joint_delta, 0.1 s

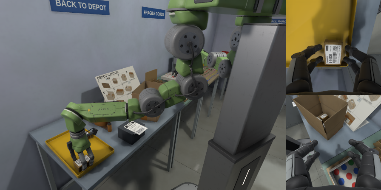R joints 26 21 61 13 98 -139 41, 580 -259 225, 6 71 -70, 100 -9 0, 80, tips 19 -48 147, 18 48 147, -18 48 147, -18 -48 146. L joints 67 -19 70 37 35 -108 -14, 238 571 31, 0 0 -100, -95 -32 0, 58, tips 18 37 146, 18 -37 147, -18 -38 146, -18 37 147. Torso joints 773. Base. Camera -355 609 614, 79 -46 -41, -49 -87 3

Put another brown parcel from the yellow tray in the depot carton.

R500500500500500500500499t499500500i500500500m500500500r500500501 L499500495501496508496501t500501500i500500500m500499500r500501500 B500500500
